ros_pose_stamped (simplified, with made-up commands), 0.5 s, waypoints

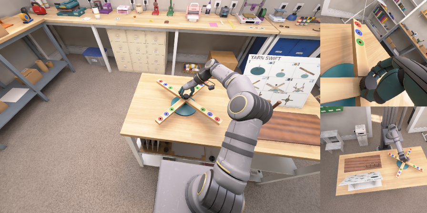R 539 85 95, 0 -1 -100, -17 99 -1, 28, tips 13 18 104, 21 58 105, 5 59 105. Base. Head 8 52. Camera 14 168 643, 61 9 -79, 14 -99 0
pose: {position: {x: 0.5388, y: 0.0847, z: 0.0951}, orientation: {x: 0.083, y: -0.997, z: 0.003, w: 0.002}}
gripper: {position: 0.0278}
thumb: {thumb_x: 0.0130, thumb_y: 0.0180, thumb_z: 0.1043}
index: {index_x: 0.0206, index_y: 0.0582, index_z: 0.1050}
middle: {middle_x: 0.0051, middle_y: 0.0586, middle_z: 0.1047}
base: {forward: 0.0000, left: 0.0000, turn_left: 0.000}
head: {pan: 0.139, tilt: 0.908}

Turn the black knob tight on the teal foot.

pose: {position: {x: 0.5379, y: 0.0839, z: 0.0936}, orientation: {x: -0.520, y: -0.854, z: 0.004, w: 0.004}}
gripper: {position: 0.0129}
thumb: {thumb_x: 0.0155, thumb_y: 0.0446, thumb_z: 0.0957}
index: {index_x: 0.0182, index_y: 0.0447, index_z: 0.1011}
middle: {middle_x: 0.0048, middle_y: 0.0462, middle_z: 0.1000}
base: {forward: 0.0002, left: 0.0002, turn_left: 0.000}
